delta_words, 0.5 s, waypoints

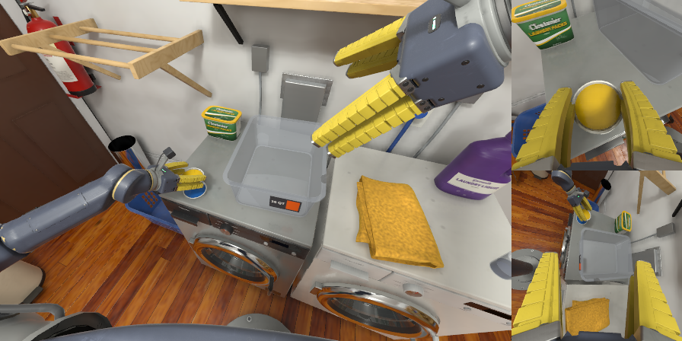R 110 149 265, -47 72 50, 33 -38 86, 110. L -225 545 478, 50 58 64, 78 1 -62, 77. Camera 634, 0 74 67, 100 0 0

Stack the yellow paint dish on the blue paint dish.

R right 0 L down 23 near 2 tipaway 0 close 4
